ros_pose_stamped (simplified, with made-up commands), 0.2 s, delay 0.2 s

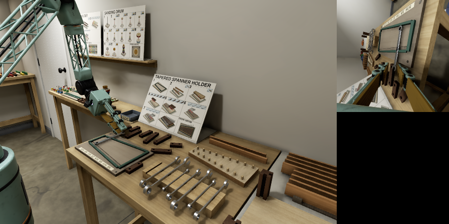R 573 -108 37, 2 -85 -53, -1 53 -85, 34. Base. Camera 12 -930 481, 70 62 -34, 66 -75 -1
pose: {position: {x: 0.5735, y: -0.1078, z: 0.0371}, orientation: {x: -0.010, y: 0.875, z: -0.485, w: 0.005}}
gripper: {position: 0.0341}
base: {forward: 0.0000, left: 0.0000, turn_left: 0.000}

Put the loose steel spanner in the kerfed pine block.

pose: {position: {x: 0.5734, y: -0.1078, z: 0.0372}, orientation: {x: -0.011, y: 0.875, z: -0.485, w: 0.005}}
gripper: {position: 0.0002}
base: {forward: 0.0000, left: 0.0001, turn_left: 0.000}
